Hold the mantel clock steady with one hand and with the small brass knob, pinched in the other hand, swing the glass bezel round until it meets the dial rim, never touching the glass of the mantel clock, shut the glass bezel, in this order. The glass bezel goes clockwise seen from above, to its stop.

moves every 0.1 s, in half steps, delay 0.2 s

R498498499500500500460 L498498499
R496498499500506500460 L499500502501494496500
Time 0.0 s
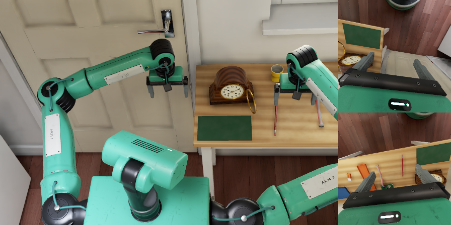C553 R573830492500600500400500508110e611790409 L466829509500600500400500507110e377791485

R492502502500514500460 L503504512499486490500
R487504506500522500460 L504508522498478486500
R484506511501528502460 L506510527497474482500
R482508511499530502476 L508512535496470480500
R481510514498532501500 L511514538496468478500
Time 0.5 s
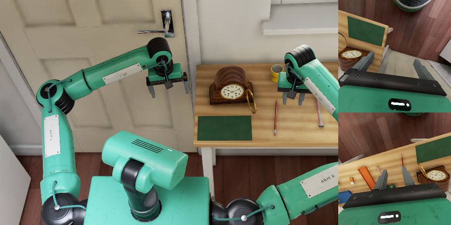C553 R571831493499600500402499520029e611790410 L467831513508600499400508495110e376793485

R479510514500532500500 L512514540496470478500
R479510512501532502500 L510518541494470479500
R479510512499530502500 L509518539492470479500
R479512514499532502500 L511518538492470479500
R480512516500532500500e488490522 L513518538490470480500
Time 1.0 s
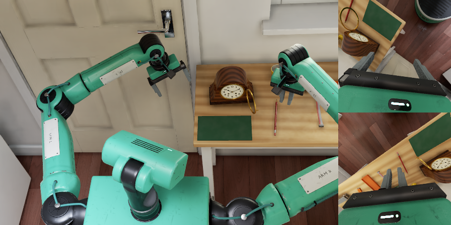C553 R567834497498600500411498546016e609789415 L471835523525597498408523468110e373801486

R481510514500530500500 L513520538488472480500
R481508514498530501500 L512520536488472479500
R479512514499532502500 L514522535488472479500
R479512514499532502500 L514524534486472479500
R480510512498532501500 L513524532486474479500
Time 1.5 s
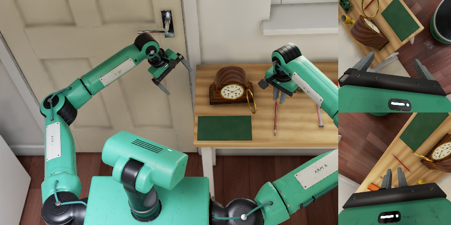C553 R561838502496600499431498573016e606788421 L475841535546589497429534438110e373810486

R479510512498532501500 L513526532484474480500
R479512514500530500500 L515528529482474480500
R481512514500530500500 L516530527482476480500
R481512514498530501500 L517532524482476480500
R481512514498532501500 L516532520479476479500
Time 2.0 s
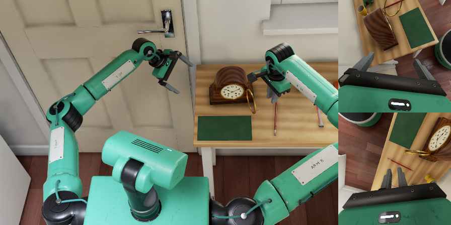C553 R557841507495600499454499589016e604788426 L480848543561579496451533419110e376819485

R479512512498532501500 L516532518479478479500
R479512512499530502500e486498523 L517534516477478479500
R481512514499530502500e485494521 L518536512477480479500
R482512511498532501500 L516534506477480479500
R486510508498532501500 L515528502476482480500
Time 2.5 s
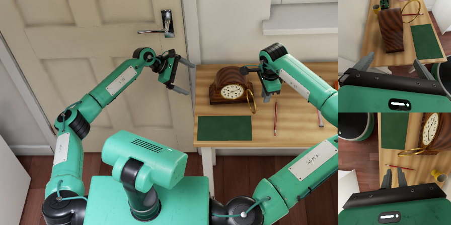C553 R552846511493600498485501599016e601788431 L486859550576564496478520404110e380830483

R488506508498528501500 L513518501479484483500
R491504505498524501500 L510516499481486485500
R494502502498514501500 L504508499487492489500
R496500499500506500500
hold
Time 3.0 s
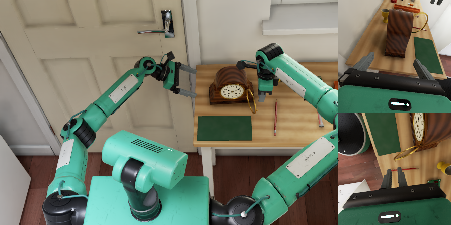C553 R549849514492600498512503599016e599788435 L490866551586551496495501400110e383840481

hold
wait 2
L497496497
R497496497 L496494495
R496494495
hold
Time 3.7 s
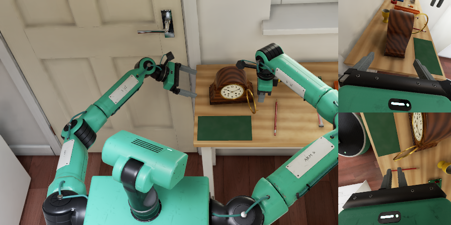C553 R548849514492600498513503599016e598788435 L490866551587550496495500400110e383841480

hold
L499500498500500500496
L512508497
L525518493502498499500
L535526492
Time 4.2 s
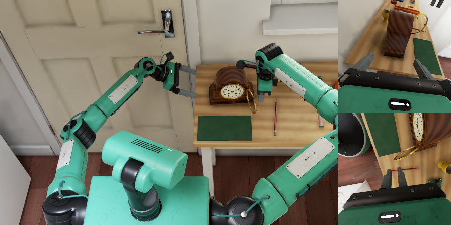C553 R548848514492600498513503599016e599788435 L489866551587550496495500400108e383841480

L542530494500498500500
L545530496
L545528496500498500500
L538522495
L532518495
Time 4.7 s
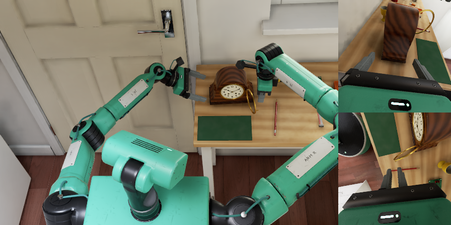C553 R548848514492600498513503599016e599788435 L500874550587550497496500400106e391844480

L522512498
L514508498
hold
R498498499 L501498496
L499496496502498499492
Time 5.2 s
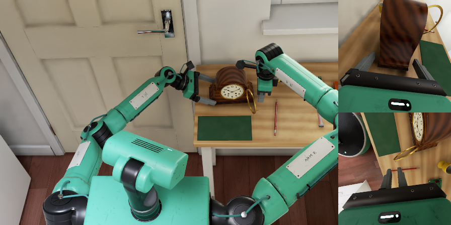C553 R548848514492600498513503599016e598788435 L508879549587550497497500400106e400845479

hold
L498498499500500500492
hold
L498496499499500498492
hold
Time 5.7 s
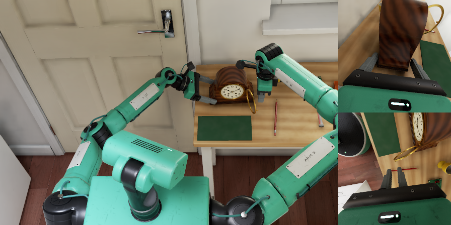C553 R548848514492600498513503599016e598788435 L508879549587550498498500400090e400845479

L497498497500500500492
L499498496
hold
hold
R502512499 L499498496500500500492
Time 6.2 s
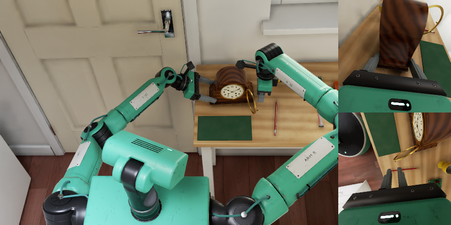C553 R548848514492600498513503599016e598788435 L508879549587549498498500400080e400845479

R504530501500498500500
R506542500
R504546501
R500550500500498500500
R493548498
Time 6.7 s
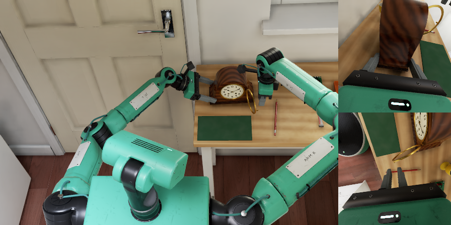C553 R550856515492600498512503599016e599791435 L508879549587549498498500400080e400845479

R491540496
R493526496502500499500
R493516496e494500508
R493508496
R495502497
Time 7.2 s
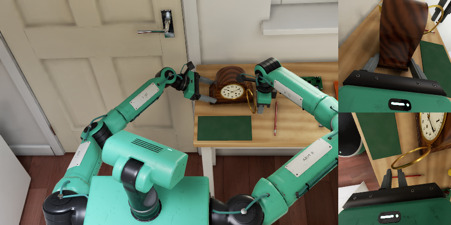C553 R548867514492600498511503599016e598796436 L508879549587549498498500400080e400845479

hold
hold
R498498499500500500494
hold
R498496499500500500497
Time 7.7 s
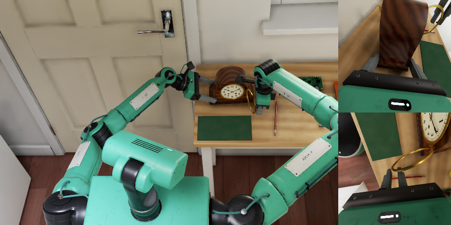C553 R548868514492600498511503599016e598795437 L508879549587549498498500400080e400845479

hold
R499496498500500500497
hold
hold
hold
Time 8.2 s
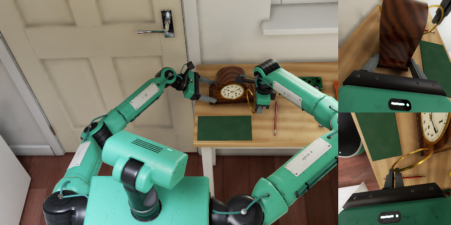C553 R548868514491600498511503599005e598795437 L508879549587549498498500400080e400845479

R490498495500510500500
R481498491502520499504
R472498489501528498500
R468498490500536500500
R464498491500538500500
R463498494500538500500
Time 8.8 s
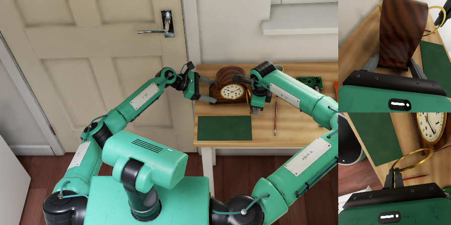C553 R543868513492600500528503596005e598795437 L508879549587549498498500400080e400845479

R463498496500536500500
R465498500500536500500
R465498502500538500500
R466498504500538500500e479492523
R466498506500538500500e476490526
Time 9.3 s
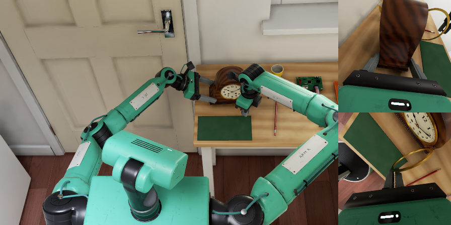C553 R534868513492600503561503580005e595794440 L508879549587549498498500400080e400845479

R465498508500538500500
R466498512500538500500
R468498513500536500500
R469498515500536500500
R470498517502538499500
